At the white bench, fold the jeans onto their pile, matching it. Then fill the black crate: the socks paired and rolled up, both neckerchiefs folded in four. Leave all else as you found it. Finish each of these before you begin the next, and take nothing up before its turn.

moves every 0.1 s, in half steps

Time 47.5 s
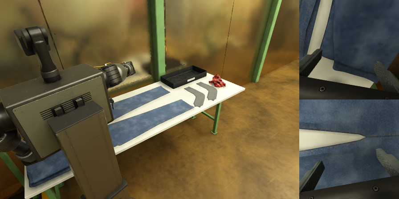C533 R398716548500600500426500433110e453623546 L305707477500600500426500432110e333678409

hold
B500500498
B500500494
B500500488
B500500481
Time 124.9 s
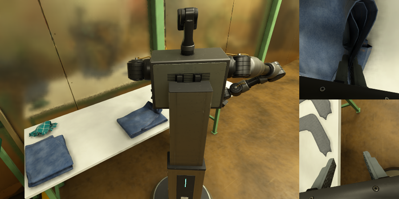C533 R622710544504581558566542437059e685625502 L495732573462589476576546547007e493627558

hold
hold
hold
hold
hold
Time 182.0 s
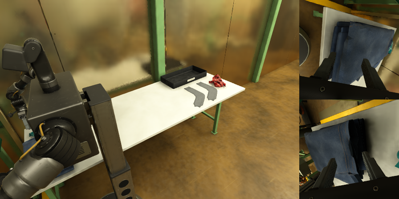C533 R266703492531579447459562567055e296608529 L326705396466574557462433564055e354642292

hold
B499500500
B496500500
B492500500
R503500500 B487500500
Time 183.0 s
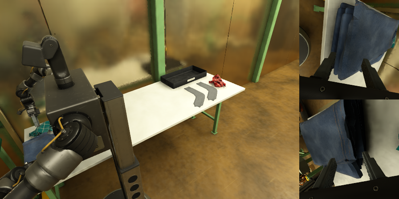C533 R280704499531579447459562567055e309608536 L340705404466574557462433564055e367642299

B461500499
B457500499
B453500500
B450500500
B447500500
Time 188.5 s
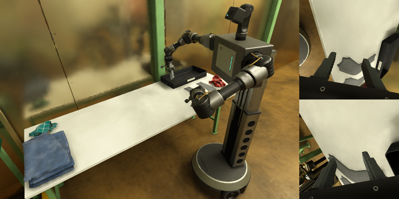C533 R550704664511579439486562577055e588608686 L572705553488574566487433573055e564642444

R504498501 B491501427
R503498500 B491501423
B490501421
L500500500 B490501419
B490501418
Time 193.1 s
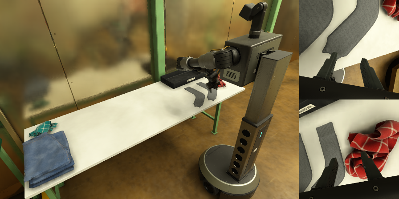C533 R666711690464592513582525552049e743614670 L638718612526589538593466514049e559635585

R398526506518502487496 L483518503506512520496
R400528504518502487500 L483518503504512518500
R402530504518500487500e370524506 L486518503504512518500
R402534504518500487500e366526496 L486516503506512520500
R401536503520502489497e367526486 L486516503504512521497
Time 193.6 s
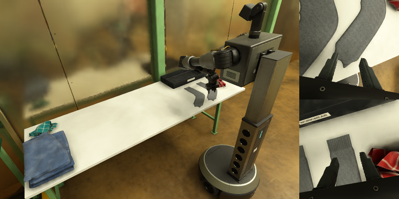C533 R641719692475593527584507554045e711621674 L634723612515590540598482502045e564634588

R401538500520502489500 L484518501504512521500
R407538500517502489500 L487520501504510518500
R439538502511500491500 L490526501503506511500
R475536506 L497530503e510514499
R497536508 L500536503
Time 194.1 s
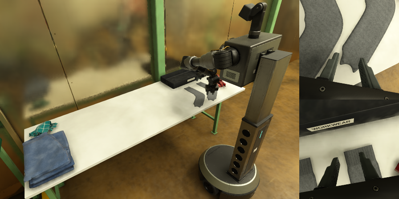C533 R622729692482591538585494553042e686629667 L631729613507591542600494495042e569636590

R500536508 L504536504
R497536508 L501536504
R496538507 L500536503
R494536506 L497536503e497530483
R496534504 L500534503e493538476
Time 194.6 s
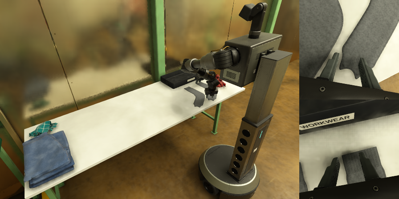C533 R621738694482591538585494553042e683636663 L632738614507591541600494495042e570642587

R499520504 L501522501e494530480
hold
hold
L500502500500502500500
hold
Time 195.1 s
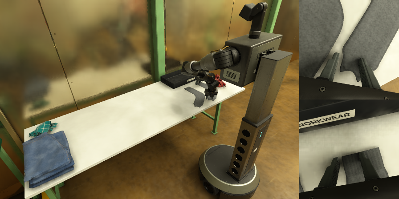C533 R621741694482591538585495553042e682637662 L632740614507591542600495495042e569646585

hold
R500502500500500500494 L500502500500500500494
hold
R499504501 L500504500
hold
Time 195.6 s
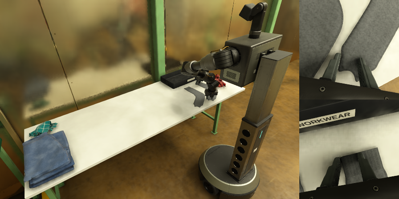C533 R621741694482591538585495553036e682637662 L632741614507590542600495494036e569646585

hold
hold
R501504501500500500494 L500504500499500499494
hold
hold
hold
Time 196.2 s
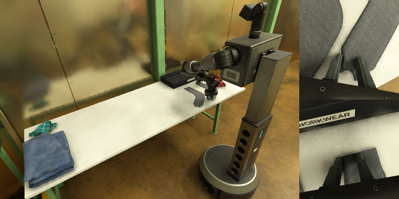C533 R621741694482590538585495553030e682637662 L632741614507591542600495494030e569646585

R500504503500500500494 L499504501500500500494
hold
R500504500
hold
hold
R500504500500500500494 L499504501500498500494
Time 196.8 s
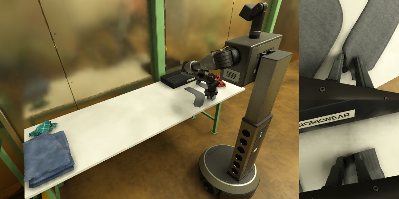C533 R621741695482590539585494553024e682637662 L632741614508590542600494494024e569646585

hold
hold
L499504501499500501500
R500504500497500500494 L499504501499500501493
hold
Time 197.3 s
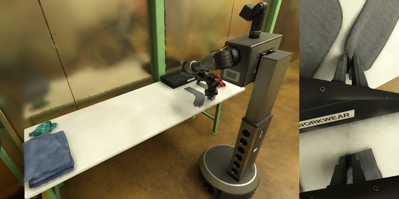C533 R621741695482590539585495553012e682637662 L632740614507591542600494495011e569646585

hold
hold
R499504499500500500496 L497504500500500500497
L497504500500500500504
hold
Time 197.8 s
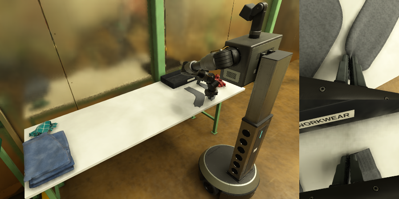C533 R621741695482590539585494553007e682637662 L632740614508590542600494495006e569646585

hold
R500506500500500500495 L497504500499500501490
hold
hold
hold
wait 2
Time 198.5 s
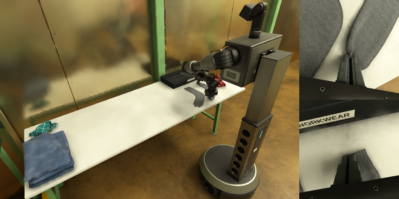C533 R621740695482590539585494553003e682637662 L632740614507591542600494495003e569646585

R499486501499500499500 L499486499500500500500
R497466500 L500466497
R494454500501500499500 L499454496500500497500
R497456497 L497456492
R494458494501500496500 L494460489500500497500
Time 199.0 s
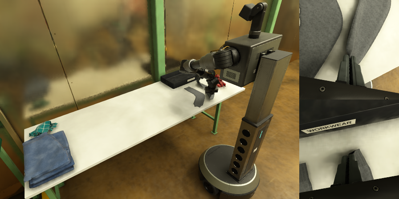C533 R621733694482590539584493553003e683632665 L631733613509590542600493495003e566642586

R492462494 L493464490500500497500
R489468494501500496500 L490468490500500497500
R487472493 L489472489499500496500
R482474487503502497500 L483474486500500494500
R477474483503502497500 L477476483500500494500
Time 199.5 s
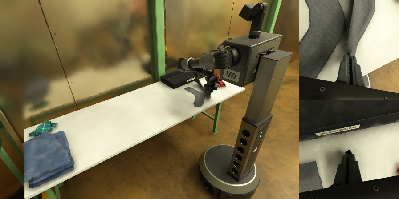C533 R617724692485590541585490552003e680627665 L628724610512590542599489495003e561637585

R469476480501500496500 L472478477500500494500
R465478479501500496500 L467480476499500493500
R465484479501500496500 L467484476499500493500
R466488477503500497500 L467488476499500493500e449490463
R466494477503500497500 L467494476500500494500e448494459
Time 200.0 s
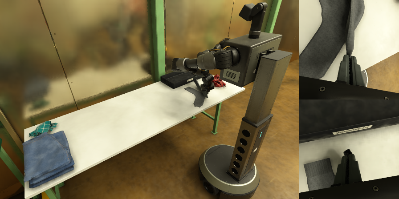C533 R609720687488590542584487552003e671626661 L620720604517590541598483495003e548634577

R467500479503500497500 L469500477501500493500e449500452
R469508480503500497500 L467508479501500493500e450508445
R467514479503500497500 L467514479499500493500e455516441
R467518479503500497500 L467518479499500493500e459520436
R469520480 L469520480500500494500e462518439
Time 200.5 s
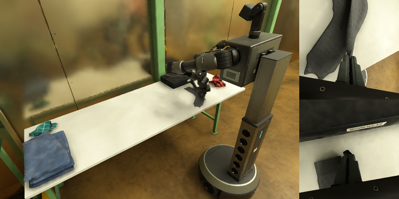C533 R600723682490589544584484552003e661628654 L612723599522589541597478495003e537636564

R472520480501500499500 L472520480500500494500
R473520482501500499500 L473522482500500494500
R475524483 L475524483500500494500
R476528484 L475526483
R476528484 L476528484501500496500
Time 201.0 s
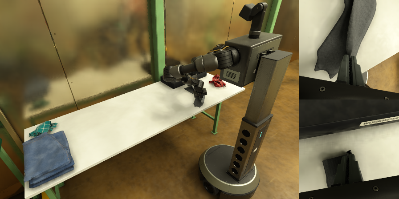C533 R593729677491589544584483552003e653633645 L605729594525588541597475495003e530640551

R476530484 L477532486
R477532486 L477532486500500497500
R479532487 L480530486500500497500
R479532487 L482532487
R482532487 L482530487
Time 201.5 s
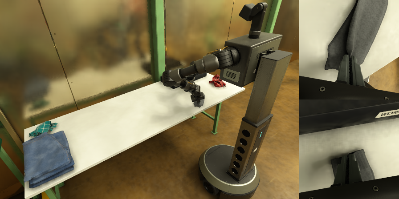C533 R588737674491589544584483552003e645641632 L599737591527587541596473495003e528644542

R489520492 L487520493
hold
hold
hold
hold
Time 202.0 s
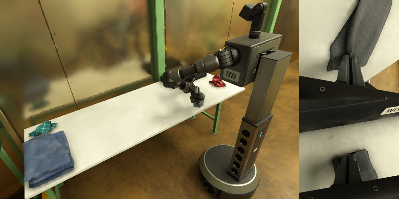C533 R587739673491589544584483552003e643644626 L598739591527587541596473495003e527645540

hold
hold
L499498501
hold
L500500500
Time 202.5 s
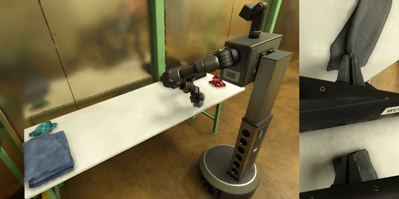C533 R587739673491589544584483552003e643644626 L598738591527587541596472495003e527645540

hold
hold
hold
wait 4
R497498497499500501510 L496498501499500501510
R492498494497500503517 L490498501500500503518
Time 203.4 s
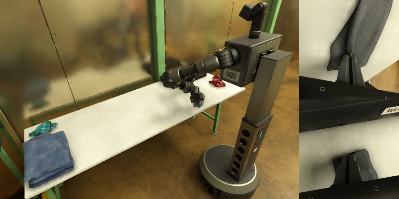C533 R587739673491589544584483552005e643643626 L598739591527587541596473495003e527645540

R490496496497500503500 L489496503500500503500
R492496494497500503510 L489496500500500503520
R493492493499500504500 L489492500500500503500
R496490496497500506507 L489490497500500503507e494486503
R499484496496500507500 L487482499500500506500
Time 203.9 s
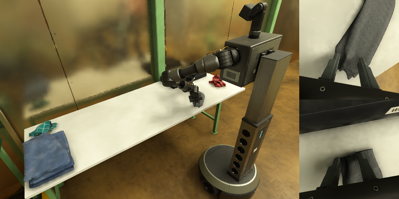C533 R584737672487590542584487553037e644642629 L595737591525588541597475495039e526643540

R500474494494500508507 L489472500500500508507
R504464490493500510500 L487466499501500510500
R508460489492500511500 L487462496501500510500
R514460489492500511500 L487466493500506511500
R520460489492500514500 L490470493501514513500
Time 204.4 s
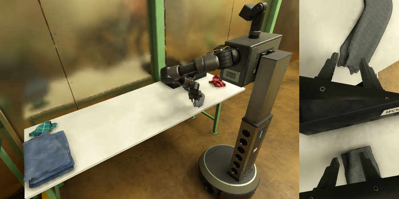C533 R586729669479591537585498553044e654635645 L591729590518589541598483493046e524636541

R534462491490500516500 L492474492501518513500
R547460493490500516500 L493476490501518513500
R559460494489500514500 L494478489501518513500
R568460494489500514500 L496480487503520511500e494496486
R581462496490500513500 L496482484503520511500e493496484
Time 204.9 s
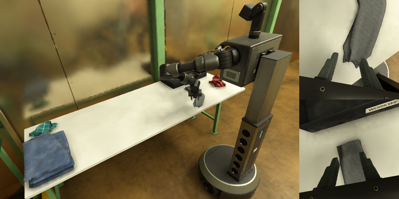C533 R598718667467590530584513552044e675629662 L590723587515590541597495477046e522631542

R581464496490500513500 L496486484501518510500e497496492
R555476499 L499490490500510508500
R523492500497500503500
hold
hold
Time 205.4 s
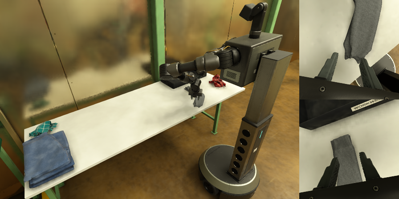C533 R609713667462589526583521552044e690627669 L589721585513591540595500469046e522631541

hold
hold
hold
R503502503
hold
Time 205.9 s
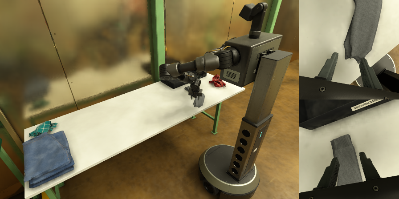C533 R609713667462589526583521552044e690627669 L589721585513591540595500469046e522631541

hold
L501500499
hold
hold
R503500486506494503500 L501502501497488497500
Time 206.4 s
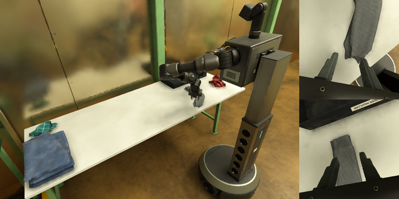C533 R609714667462589526583521552044e690627669 L589721585513591540595500469046e522631541

R506500475508488506500 L501506501494474494500
R507502467511486506500 L503508503492466494500
R508502469511486506497 L504508501489464494500
R507502467511486506500 L504508504489466494500
R507504467511486506500 L503508503490466493500
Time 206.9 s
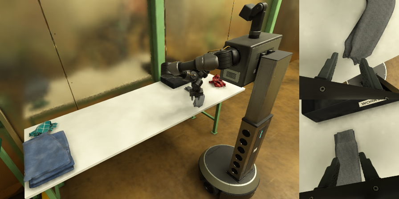C533 R611714659455584529576519562041e693629669 L590723586508593536600493496046e525631550

R507502467511486506500 L504508501492466494500
R507502465511486506500 L504508501492464494500
R506502466511486506500 L504508501490466496500e527494547
R507502467511486506500 L504508501489466494500e526492542
R508502469511486506500 L506508503490466493500e521494535
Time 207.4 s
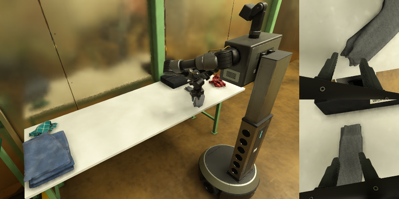C533 R612714651447579532567515573041e696632668 L591725586503596529596489527046e531630560

R507502467511486506497 L504508501490466493500e523500528
R506502466510486507500 L506508500490466496500
R506502466510486507500 L506508500490466496500
R506502466511486506500 L506508500490466493500
R506502466511486506500 L506508503490466493500
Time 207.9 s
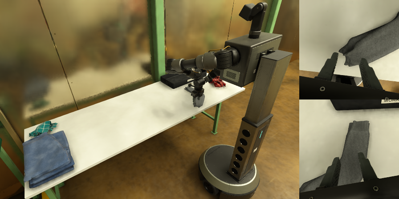C533 R614715643440573532556511582038e698635668 L592727587500598522583487555046e536631566

R506502466511486506500 L506508500492466494500
R507502465511486506500e506522492 L506508500492466494500
R507500465513486507500e511534489 L507508501490466493500
R507500467511486508497e514544483 L507508501489466494503
R507502467513486507500e514548480 L506508503490466496500
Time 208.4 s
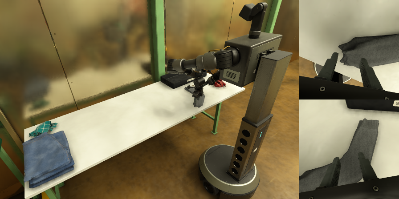C533 R615716634433567531546505589034e699642665 L594729587501599513562489578048e539632569

R507502467511486506500e516552476 L506506503492466494500
R506502466511486506500e518554473 L507508501490466493500
R506500466513486507500e524560467 L506508500490468493500
R506500466513486507500e527560465 L504514499494480497500
R507502467513488507500e531560463 L501522499499492499500
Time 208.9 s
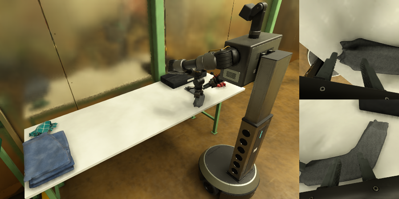C533 R617716625426561529534497594035e704655658 L595731587503600506538493592049e540634569

R507502467513488507500e534556463 L501526499
R506502466513486507497e535552462 L500526500
R506500466513486507500 L500526500
R507500465510486507500 L500526500
R507502465510486507500 L500526500
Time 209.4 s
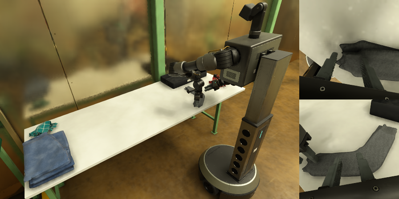C533 R619716617420554526523489597032e711667650 L596738587503600506538493592049e541639568

R507502465511486506500 L500524500500500500493
R507502465511486506500 L500516503
R507502465511486506500 L501506504500500500487
R507502465511486506500 L503502503499500501500
R506502466511486506500 L501502504499500501493
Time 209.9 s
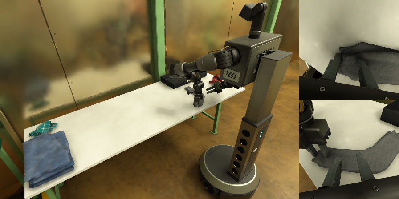C533 R621717608414548520512480597032e713672645 L596741588503600506538493592036e542641567

R504502479e511514486 L501502504
L501502504497500500494
L503502506
L501504507499500501494
L501504507499500501500
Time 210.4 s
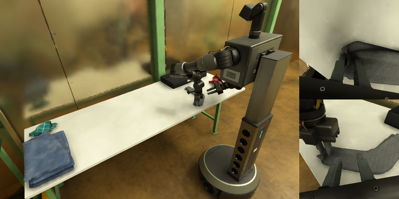C533 R621717605413546519509477597032e714673643 L596741589502600505538494592017e544641569

L501502504497500500494
R500500500 L501502504
L501504504499500501496
L501504507499500501500
L503504506
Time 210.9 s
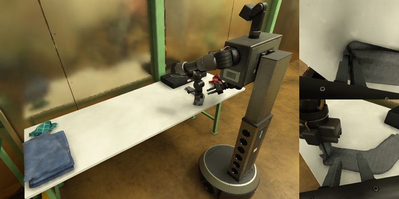C533 R621717605413546519509477597032e714673643 L597741591502600504538496592007e545641571

L501504507
L503504506
L501502504
hold
L501504501499500501495
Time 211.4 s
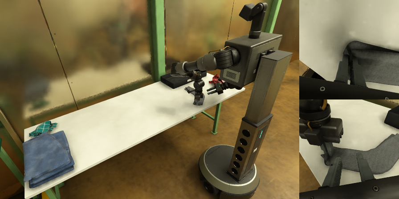C533 R621717605413546519509477597032e714673643 L597741592502600504538496592006e546641571

hold
hold
hold
hold
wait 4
R497500500
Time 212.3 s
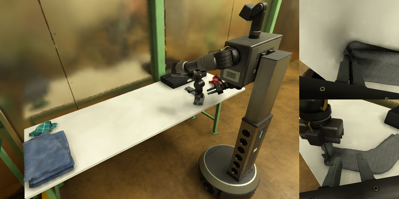C533 R621717605413546519509477597032e714673643 L597741592501600503538497592004e546641572

hold
hold
hold
L501488504499500493500
L503474508497500489500e482476496
L503464514497500486500e477470494
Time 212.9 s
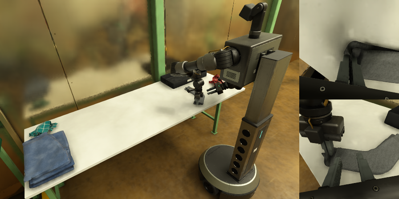C533 R621717605413546519509477597032e714673643 L598739593505600502538496592004e544639571

L504464513497500486500e480472494
L504464516500500486500
L506466517500500486500
L507468521497500486500
L507470521497502486500
